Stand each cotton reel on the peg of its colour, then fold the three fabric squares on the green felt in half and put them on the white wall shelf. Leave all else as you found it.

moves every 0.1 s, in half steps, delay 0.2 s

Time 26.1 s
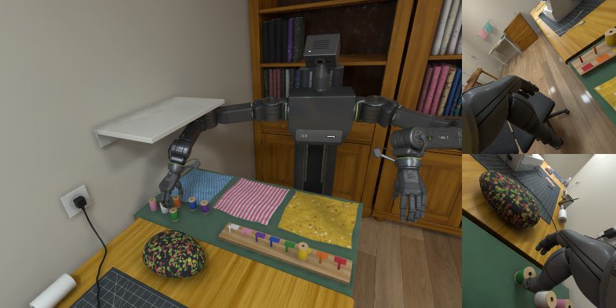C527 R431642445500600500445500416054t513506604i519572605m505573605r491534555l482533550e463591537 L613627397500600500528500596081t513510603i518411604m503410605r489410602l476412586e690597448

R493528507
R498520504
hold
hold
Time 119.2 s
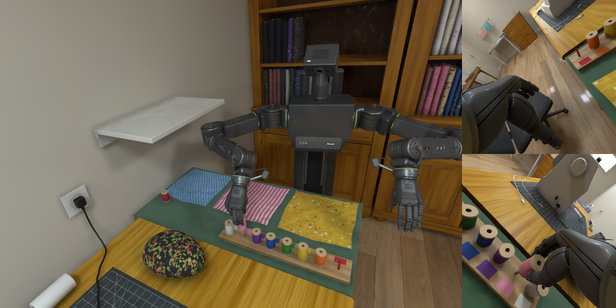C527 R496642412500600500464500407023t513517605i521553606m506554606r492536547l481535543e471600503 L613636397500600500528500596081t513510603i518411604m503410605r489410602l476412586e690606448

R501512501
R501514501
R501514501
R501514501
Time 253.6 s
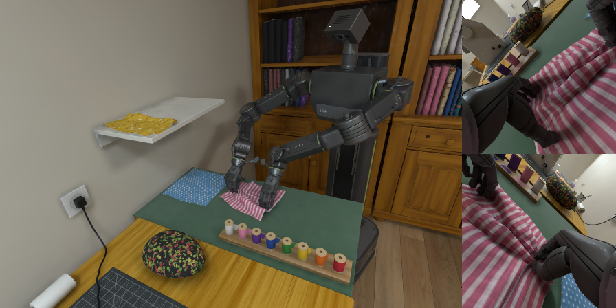C527 R491663484499600498446497416000t513535602i518542605m502542605r490536601l477540592e517604577 L523664462499600499557501582077t513508602i517418604m503419604r489423602l477423591e596584450

L503504503t499489503i500505501r500503500
L503498503t500487501i500507500m500506501r500504500l499501500
L503492500t500498501m500509501r500505500l499502499
L500488497m500513500
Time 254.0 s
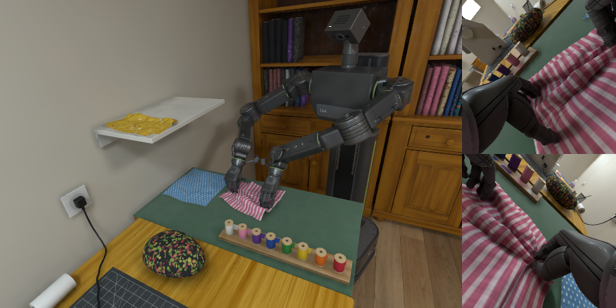C527 R491663484499600498446497416000t513535602i518542605m502542605r490536601l477540592e517604577 L523664462499600499557502582070t513504604i517424605m503419605r489427602l477427592e596584451

L496484493501500499500i500505500m500512500r500505500l500503499
L493484487i500506500m500505500r500505500l500503499
L489488483m500505500l500504500
L489494483t500497500i500501500m500501500r500504500l500504500
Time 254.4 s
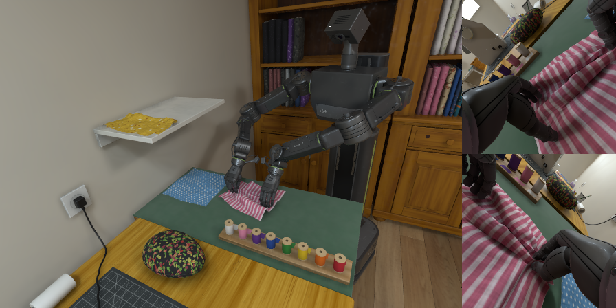C527 R491663484499600498446498416000t513535602i518542605m502542605r490536601l477540592e517604577 L523662461500600499557501582059t513503605i517431605m503432605r489432602l477431592e597583450

L489500485t501479501i500508499m500505499r500503500l500504500
L493502490t500499500i500502500m500502500r500501500l500501500
Lt500498499r500499500l500499500
L500500497t499499499
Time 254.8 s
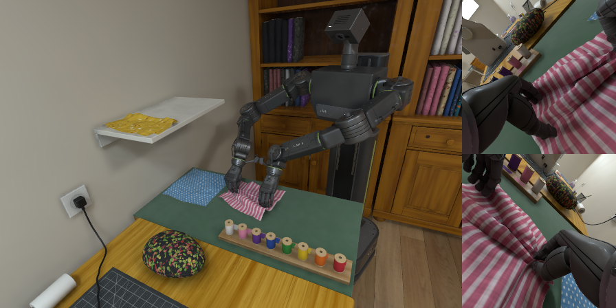C527 R491663484499600498446498416000t513535602i518542605m502542605r490536601l477540592e517604577 L521662459500600500557500582042t513492606i517439605m503436605r489437602l477436592e597583450

Lt500492499
Lr500501500
Lt501483498i500511499m500507499r500506500l500506500
Lt500498500i500500501m500501500r500500501l500499500
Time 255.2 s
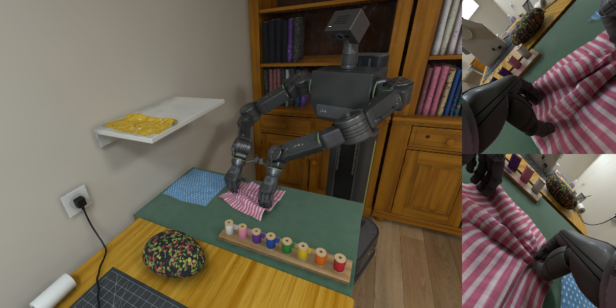C527 R491663484499600498446498416000t513535602i518542605m502542605r490536601l477540592e517604577 L521662458500600500557500582042t513490605i517437605m503436605r489436602l477434592e597583450

Lt500492499i500503500m500502500r500502500l500502500
L500500500t499504500i500494500m500496500r500497500l500497500
Lt500502500
Lm500498500
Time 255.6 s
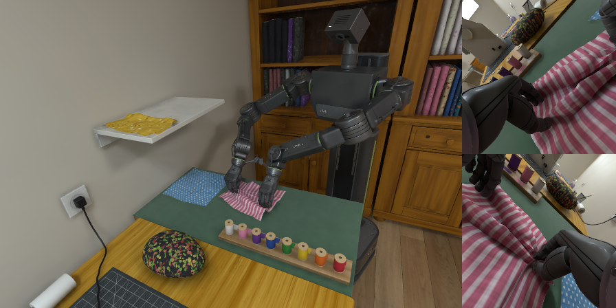C527 R491663484499600498446498416000t513535602i518542605m502542605r490536601l477540592e517604577 L521662458500600500557500582030t513482604i517440605m503439605r489438602l477436592e597583450

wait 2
L500504500
L500508500
L500512500
L501514501
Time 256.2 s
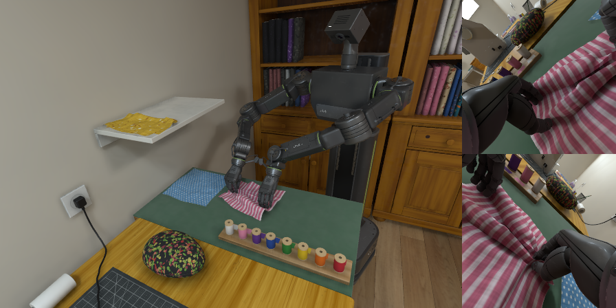C527 R491663484499600498446498416000t513535602i518542605m502542605r490536601l477540592e517604577 L521662458500600500557500582036t513485604i517436605m503436605r489436602l477435592e596583450

L503512500
L503510500
hold
hold
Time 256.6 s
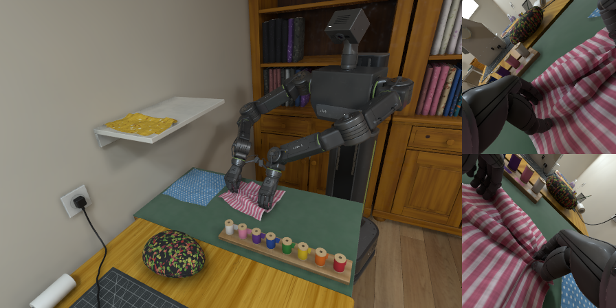C527 R491663484499600498446497416000t513535602i518542605m502542605r490536601l477540592e517604577 L521664458500600499557500582036t513484604i517436605m503437605r489436602l477435592e596585451

Lt500501501
Li500500501
Lm500500501
Lt499501501
Lt500498500i500503500m500502500r500503500l500503500
Lt500495500i500506500m500505500r500505500l500505500
Lt500494500r500505500l500505500
Li500507500m500505500r500505500l500505500
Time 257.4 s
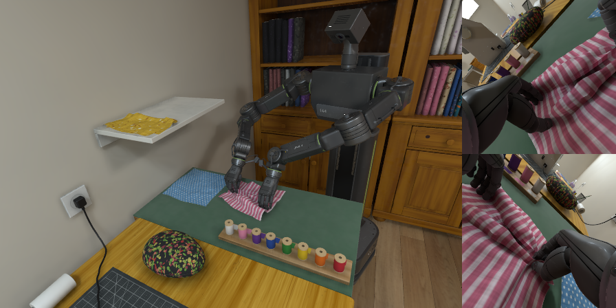C527 R491663484499600498446497416000t513535602i518542605m502542605r490536601l477540592e517604577 L521663458500600500557500582035t513484605i517437606m503437605r489438602l477436592e596585451

Lt500498499i500503499m500505500r500505500l500505500
Lm500505500r500505500l500505500
Lm500505500r500505500l500505500
Lt500499500i500502500m500506500r500505500l500505500
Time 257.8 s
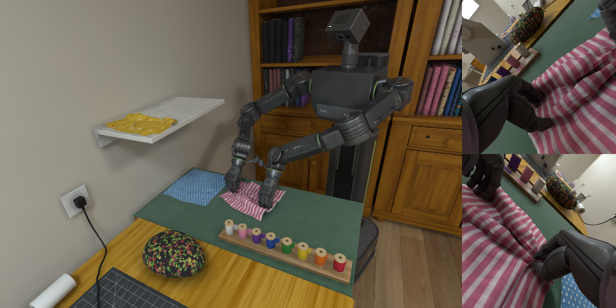C527 R491663484499600498446497416000t513535602i518542605m502542605r490536601l477540592e517604577 L521663458500600500557501582031t513484605i518437606m503444606r489445602l477443592e596585451

Lt500492499i500503499m500502499r500501500l500501500
Lt502476493i500511497m500507497
Lt504462485i500519494m500511496r500499500l500499500
Lt505459481i499519494m500511496r500501500
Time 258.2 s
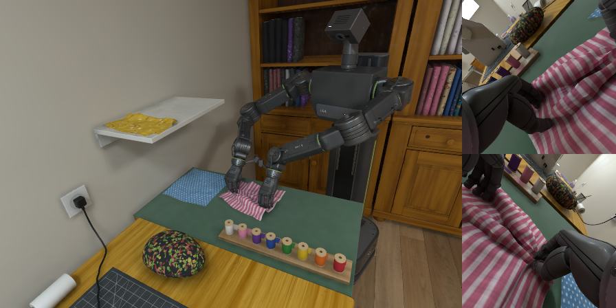C527 R491663484499600498446497416000t513535602i518542605m502542605r490536601l477540592e517604577 L521664458500600499557501582028t513484604i517441605m503445605r489448602l476447592e596585451

Lt503475487i499515495m500509497r500503500l500503500
L501502501i499515495m501510497r500504500l500504500
Lt503480488i500516494m501511497r500505500l501505500
Lt503478487i500518493m501512496r500505500l501505500
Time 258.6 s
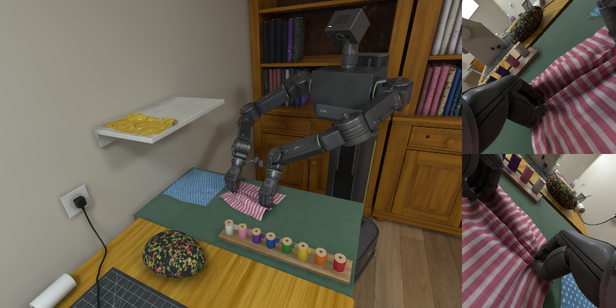C527 R491663484499600498446497416000t513535602i518542606m502542605r490536601l477540592e517604577 L521664458500600500557500582000t514461599i517450603m503452603r489449602l476448592e596585451

Lt503477486i500518492m501512495r500504500l500504500
Li501519492m501513495r500503500l500504500
Lt504476485i502520492r500503500
hold
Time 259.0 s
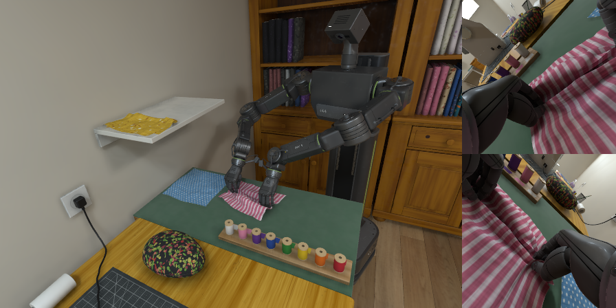C527 R491663484499600498446497416000t513535602i518542605m502542605r490536601l477540592e517604577 L521664458500600499557501582000t514460600i515450604m504453604r489455602l477453592e596585451

Lt504476484i502521491m502513494r500502500l500502500
Lt504475484i501522490m502513494r500502500l500502500
Lm500514494
hold
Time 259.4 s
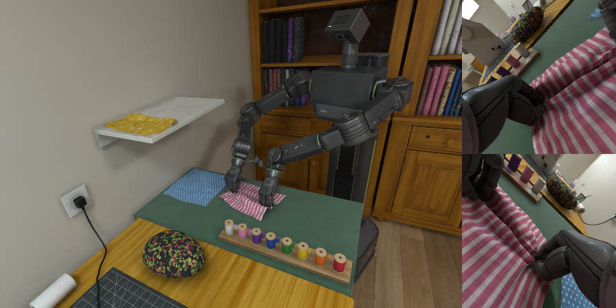C527 R491663484499600498446497416000t513535602i518542605m502542605r490536601l477540592e517604577 L521664458500600499557501582000t516460600i517450605m506454605r489458602l477456592e596585451

Lt503474483i500523489r500501500l500501500
hold
hold
R503504503
R503498503t505531481i496475485
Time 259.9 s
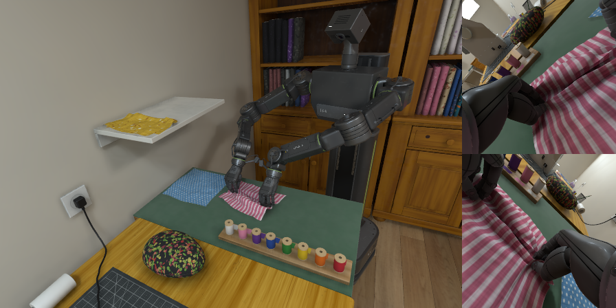C527 R491663484499600498446497416000t513535602i518542606m502542605r490536601l477540592e517604577 L521663458500600499557501582000t516460600i517450605m507455606r489459602l477458592e596585451

R503496503t503523488i497483491m502494496r499507502l499504500
Rt501504498i499500498m501505499r499512502l498513501
R501494501t500490502i499512500m501512500r498518501l499517500
Rt499486503i499516501m500512500r500517501
R501492501t500484503i499512499m500510500r501513499l501506499
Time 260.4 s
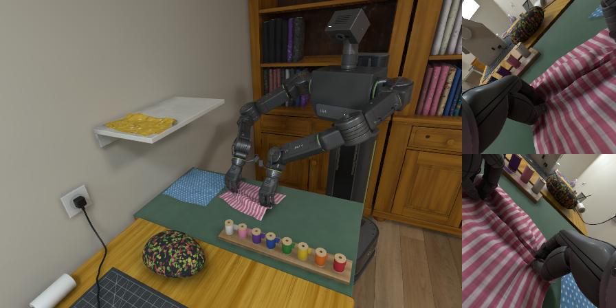C527 R491663484499600498446498416000t513535601i518546605m503548605r489546602l475550593e517604578 L521663458500600499557501582000t516460600i517450605m507455606r489459602l477458592e596584451

R501492501t500493501m500504500r501505500l501503499
R501488504t500499500r500501500
R501486504m500499500
R500486503i500500501r500499500
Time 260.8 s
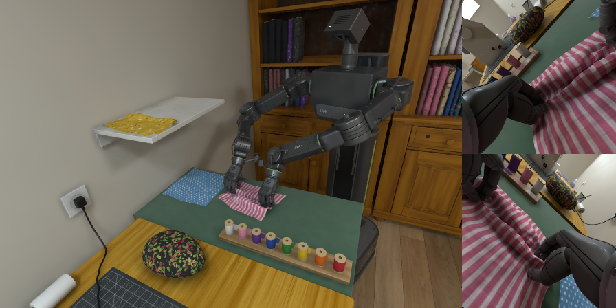C527 R491662484499600498446498416023t513522604i517558605m503557605r490557602l477557591e517604578 L521663458500600499557501582000t516460600i517450605m507455606r489459602l477458592e596584451

R501486501i500499501m500499500
Rm500499500
Ri500498500
hold
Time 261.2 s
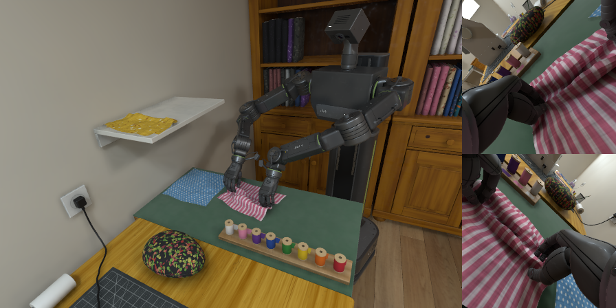C527 R491660485499600498446498416021t513523604i517557605m503557605r489556602l477558591e516603579 L521663458500600499557501582000t516460600i517450605m507455606r489459602l477458592e596584451

hold
hold
hold
hold
R500502500
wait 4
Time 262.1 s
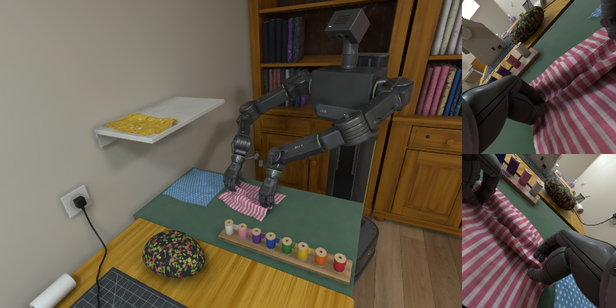C527 R491660485499600498446498416020t513523604i517556605m503556605r490556602l477558591e516603579 L521663458500600499557501582000t516460600i517450605m507455606r489459602l477458592e596584451

R500504500
R500508500t500502500i500498500m500497500r500497500l500497500
R500512500t500504500i500496500m500495500r500495500l500495500
R501512499i500496500m500495500r500495500
Rt500504500i500495500m500494500r500495500l500496500
